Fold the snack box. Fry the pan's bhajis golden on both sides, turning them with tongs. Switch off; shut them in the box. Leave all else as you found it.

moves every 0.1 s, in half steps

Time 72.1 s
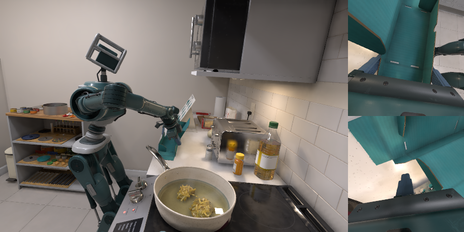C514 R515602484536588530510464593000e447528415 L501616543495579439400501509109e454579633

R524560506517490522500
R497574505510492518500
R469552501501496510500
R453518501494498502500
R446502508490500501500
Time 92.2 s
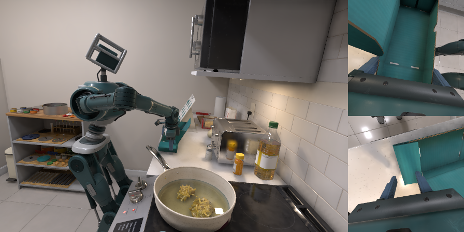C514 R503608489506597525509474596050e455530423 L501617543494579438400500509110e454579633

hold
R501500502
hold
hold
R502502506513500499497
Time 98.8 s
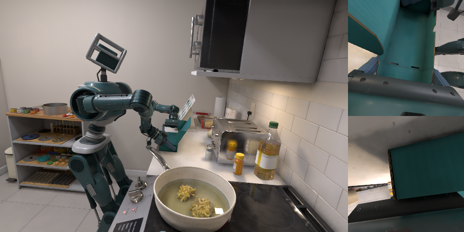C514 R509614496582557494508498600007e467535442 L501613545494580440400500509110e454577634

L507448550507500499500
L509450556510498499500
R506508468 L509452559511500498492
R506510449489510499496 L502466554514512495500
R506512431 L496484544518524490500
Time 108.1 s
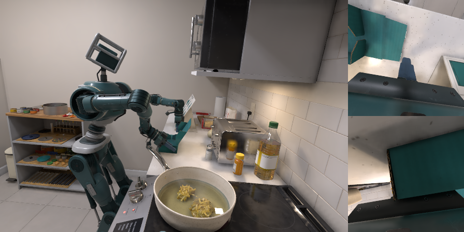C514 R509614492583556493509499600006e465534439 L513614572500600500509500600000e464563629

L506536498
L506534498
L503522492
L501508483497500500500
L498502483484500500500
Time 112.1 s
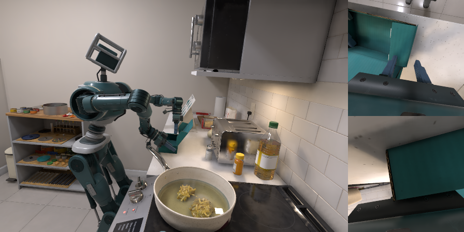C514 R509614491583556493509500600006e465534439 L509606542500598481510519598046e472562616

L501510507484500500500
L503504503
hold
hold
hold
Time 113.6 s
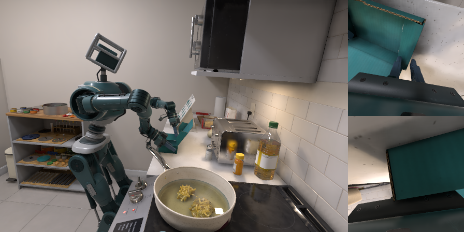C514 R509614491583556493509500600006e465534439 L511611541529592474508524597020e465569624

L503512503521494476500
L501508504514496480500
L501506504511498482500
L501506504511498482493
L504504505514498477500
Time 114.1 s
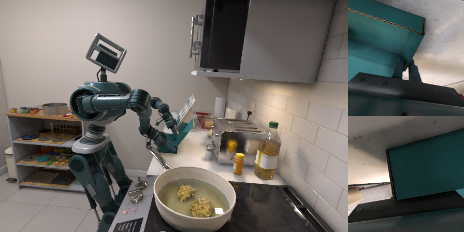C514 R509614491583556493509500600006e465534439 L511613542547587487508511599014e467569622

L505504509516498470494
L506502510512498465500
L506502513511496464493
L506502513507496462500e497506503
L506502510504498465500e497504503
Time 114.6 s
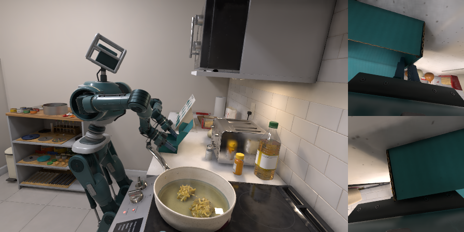C514 R509614491583556492509500600006e465534439 L511612543573568493509501600007e467571621

L505504506501498477495e498504501
L504504505502498493493
hold
hold
L503510500500498497507e513472494
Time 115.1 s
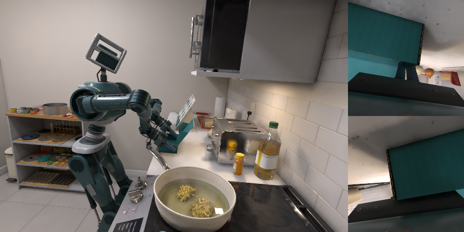C514 R509614491583556492509500600006e465534439 L512611543578562493509501600006e466571622

L504514499500498494500e527442485
L505518496500498494500e533426477
L506520498500500494507e530426468
L505522496499500496500e530424455
L506522498500498494500e527432452
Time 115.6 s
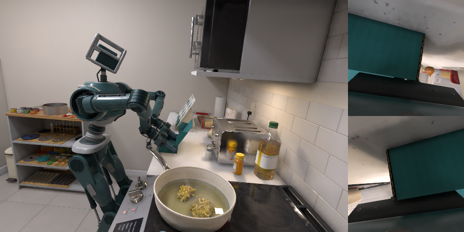C514 R509614491583556492509500600006e465534439 L512614543582556493508500600007e474553615

L507516499505500496500e520456462
L507516499511498498500e514486467
L507518499516498497500e512498468
L507518499517498495500e512508468
L510520499517496495507e511510467
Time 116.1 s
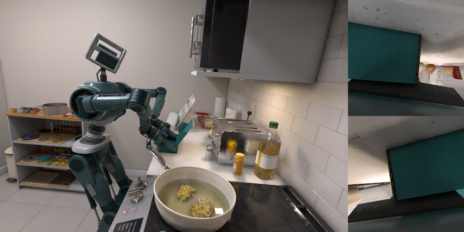C514 R509614491583556492510500600006e465534439 L512614543583555497510491599008e476545609

L510522499517496495507
L510522499513494497507
L510522499507494496507
hold
L509520498506496495507
hold
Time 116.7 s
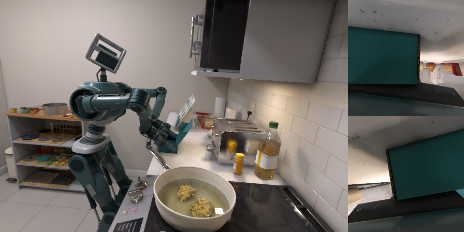C514 R509614491583556492510500600006e465534439 L513614543583555500510485598010e477545607

hold
R499502498 L509510498503496495490
R499496498500500500514 L509500498502496496510
R500496500500498503500 L510498499496496498500
R502496499500496503517 L507498502487496501500
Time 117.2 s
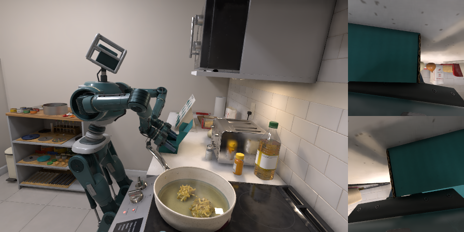C514 R509614491582557493509500600024e465534438 L514614542583556499509488599020e477545607

L503500503480496502500
R497496500500500503506 L501500502480498504508
R482474500501500513500 L500500500487500503500
R464446502503500524500e471432483 L496494501494500502506
R452432502502500530500 L476472500501500513500
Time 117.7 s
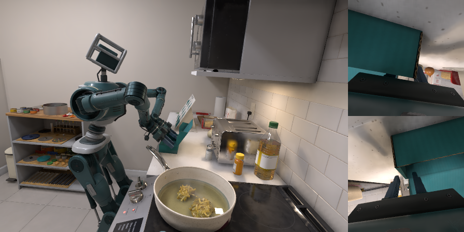C514 R504606491575566494508500600034e462526436 L513613543581559493508500600034e475545613

R450430501501502531508 L457446503503500524500
R456436486502506533500 L447432504502500530500
R464442471505512533500 L446434505501498528466
R467446462506516534500 L460450511494488524500
R467446460506518534500 L475466517486476518500
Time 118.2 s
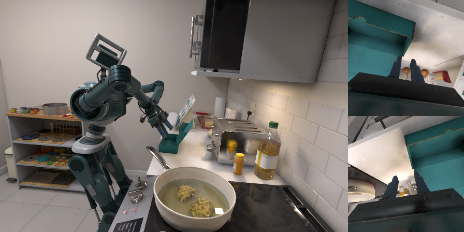C514 R493590486552585492517499599042e448510427 L501598545566575496502504600019e471533618

R470450457505518533500 L483476523482468513500
R472456453508520530500 L483476523481468511500
R474466443511526522500 L483476520481468511500
R476474436513530515500e445510447 L483476520481468511500
R478482429515532511500e441518445 L484476522481468511500
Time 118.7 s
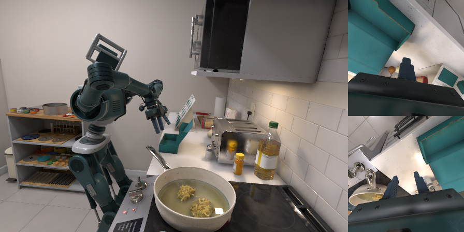C514 R486580472531595493538495592042e434510414 L497591551558582500472519594000e467531624

R481486426515534508500e440526446 L484476522481468511500
R481488426514534509500 L484476522482468513500
R481486426514534509500e444548451 L483476523482468513500
R478490426515534508500e444560451 L483476523481468511500e477490525
R475496423515534505500 L483476520481468511500
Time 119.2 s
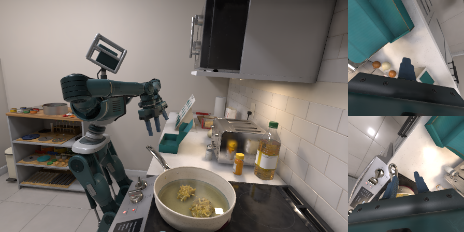C514 R481577452523597498565486575042e419521400 L492585557548588501444530577000e462530630

R470506420511532498500 L483476520481470511500
R465514414509532489500 L484478522481470511500
R460520412508534485500 L484478524481468511500
R459524411508534485500 L487478525482468513500
R462530417507534486500 L490482525484468512500
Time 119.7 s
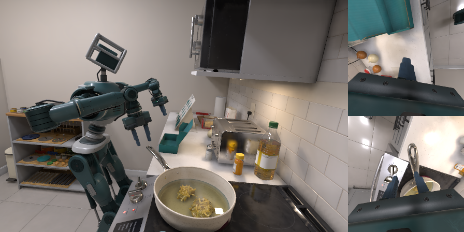C514 R471581430532595499582473551042e395545391 L488579563539592498422534552000e456530637

R465542424508532488500 L491486524485466510500
R476564439509530492500 L493490522488464508500
R485586452509530498500 L496490520488464508500
R491600463508528501500 L496492520488464508500
R493596471509524498500e460504511 L496494520490466506500
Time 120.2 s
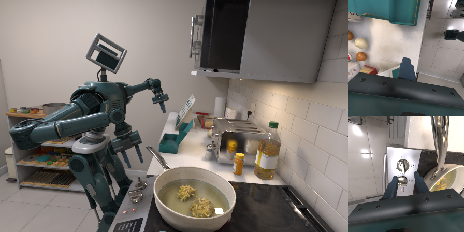C514 R466602417536593498591466524042e377563395 L487576568532595499407532520000e452530641

R495560483506516498500 L498496513493478504500
R498520491 L500498506498492501500
hold
R501500502
hold
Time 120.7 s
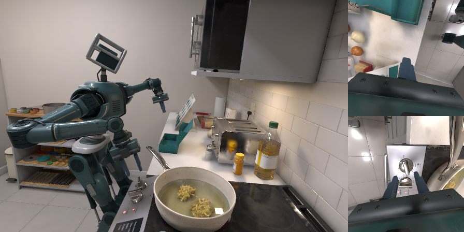C514 R465607415537593498591465519042e374562396 L487575569531595499406531513000e451531642

hold
hold
hold
L498500501
hold
hold
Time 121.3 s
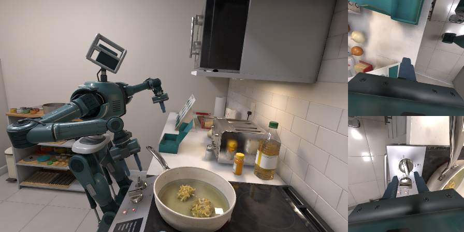C514 R465607415537593498591465519042e374562396 L486575569531595499406531513000e451531642

hold
R508520501500500500497 L499496508494486502500
R517540501500500500497e522474492 L497494518490470506500
R521550500e526462488 L499494523488464508500e482498513
R520548501e528466489 L499494523488464508500
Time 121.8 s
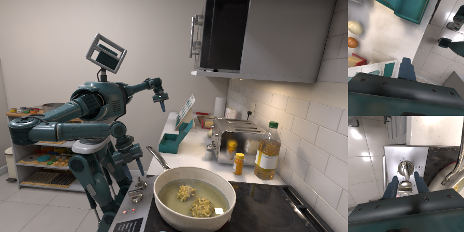C514 R468613415536593497592465519042e377557394 L486575572528596499404528496000e448531644

R515538502500500500500e525478492 L496492522488464508500
R510524502500500500470e520488496 L496492522488464508500
R506512500e509494498 L499494523490462506500
Re504494499 L497496521490466506500
L498496513494478505500
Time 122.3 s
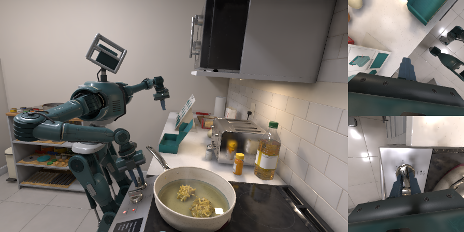C514 R471619415536593497592465519019e381554393 L485573578523597497410520462000e443532648

R500500500e506486498 L500498506
Re506482498
R501500502e507482496
Re507484496
hold
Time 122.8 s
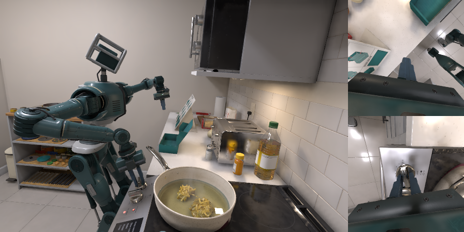C514 R471619415536593497592465519019e383550392 L485573579522598497411519459000e443532648

Re504484499 Le498500501
hold
Re504484499 Le500500500
R500502503
Re506484500 Le500500500
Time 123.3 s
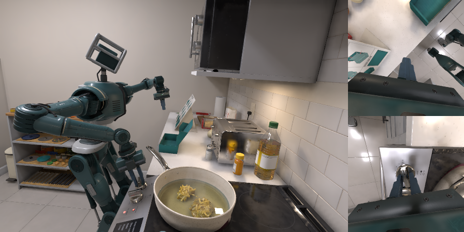C514 R471619415536593497592465519019e384546392 L485572579522598497411519459000e443532648

hold
R500502503503500500500e506486500 Le500500500
Re507484502
hold
Re507488502
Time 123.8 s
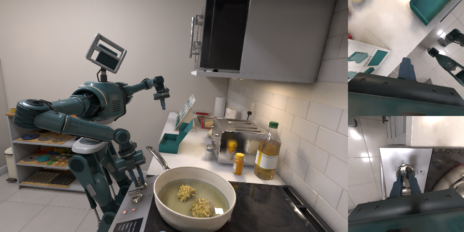C514 R471619415536593497592465519019e385543392 L485573579522598497411519459000e443532648

Re506484500
Re506482500
Re506482500
Re506482500
Re513480502
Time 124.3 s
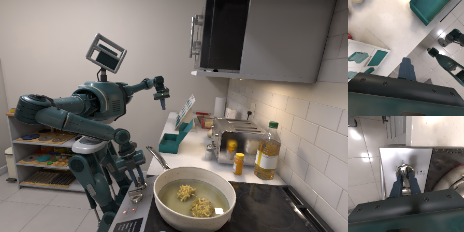C514 R471619415536593497592465519019e386538392 L485573579522598497411519459000e443532648

Re510478502
Re510476502
Re514474504
Re518470505
Re515466505
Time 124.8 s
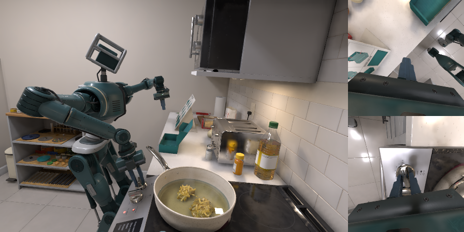C514 R471619415536593497592465519019e390531393 L485573579522598497411519459000e443532648

Re521462508
Re525460510
R500504503493476501500 L500498506497492503500
R500504503477440501500 L499496514491476505500
R500504503467414502500 L497494521490466506500
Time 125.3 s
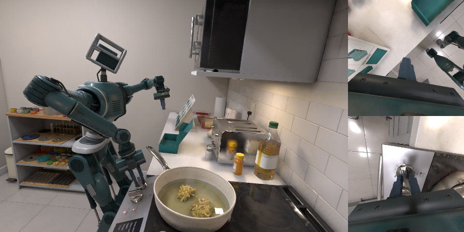C514 R471619415536593497586468539019e395523395 L485572580520598496414516452000e442532649

R498504501463406503500e522472510 L499494523488464508500
R497504503463406503500 L499494523488464508500
R496504501461406505500 L499494523488464508500
R496504501461404505500 L497492524490464506500
R496506498461404505500e537460524 L499492523490464506500
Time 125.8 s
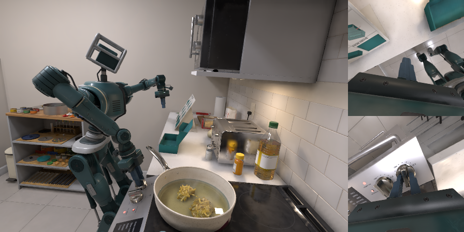C514 R471618416537593498524493597019e401515399 L484570586516598492434504425000e436534652

R496506498461406505500e553448536 L499494517491472505500
R495506497461408505500
R495506497470430505500
R496506495484466503517
hold
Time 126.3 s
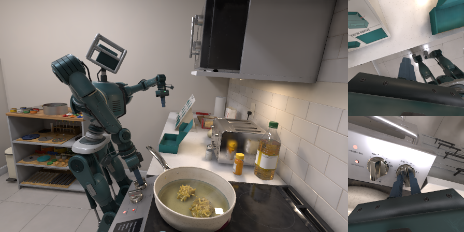C514 R471618416537593498460518590019e410505406 L484570588515598490444500417000e434536653

hold
hold
R499498498
R494484500
R484464500501498502500
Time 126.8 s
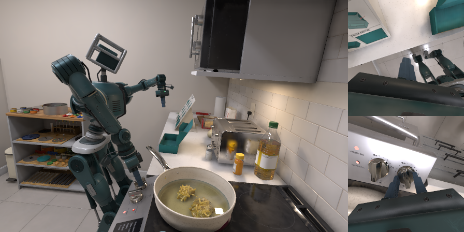C514 R470618415536593497460518590036e410504407 L484570588515598490444500417000e434536653

R480452502
R483452502499500498500e505436557
R486456499500504500500e455472513
R486460499506516500500e410510470
R487462503513528499500e405524464
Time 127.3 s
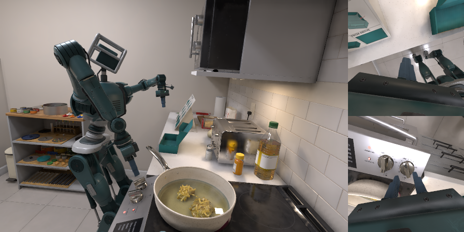C514 R466606415536593497464517592036e404493414 L484570588515598490444500417000e434535653

R494460505516534500500e424518477
R497460503514534501500e443512489
R497462503514534501500e451510492
R500462503514536501500e461512495
R509454508511536506500e474514491
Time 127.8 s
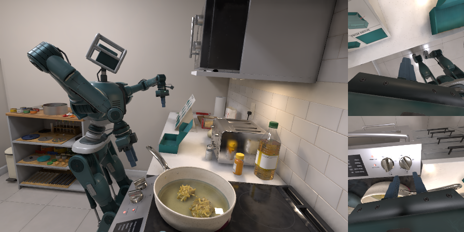C514 R465596416536593498495504600036e388497411 L484570588515598490444500417000e434535653

R518446514508534512500e492516488
R524442519506532516500e513510491
R528444520506532519500e532506491
R530444522506534519500e544492501
R528448520506530516500e544480514
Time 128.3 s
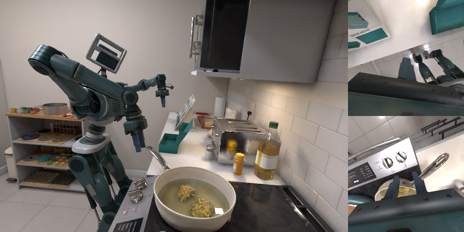C514 R471581421521598494525500597036e392498409 L484570588515598490444500417000e434535653

R516468512504518510500
hold
R500500500
hold
hold
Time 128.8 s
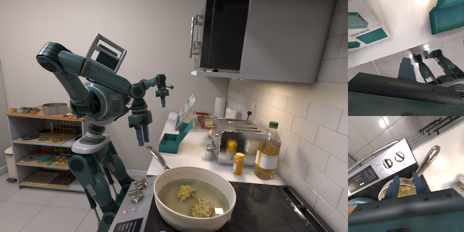C514 R473577423516599494533500594036e396496411 L484570588515598490444500417000e434535653

B500502499
B500505499
B501508498
B501512497
B502516495
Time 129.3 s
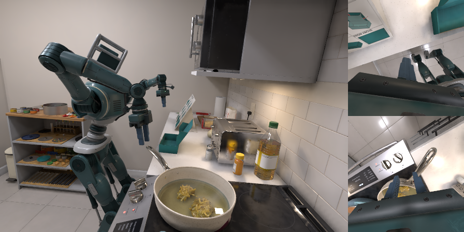C514 R473577426516599494534500594036e396496414 L485570591515598490443500418000e436535656

B502519494
B502521494
B502524493
B502527492
B502530492
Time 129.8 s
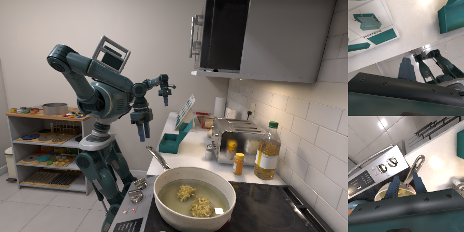C514 R473577436516599494536500593036e395496426 L489570601514598490441500419000e441535666

B503532491
B503534491
B504536490
B504537490
B504538489
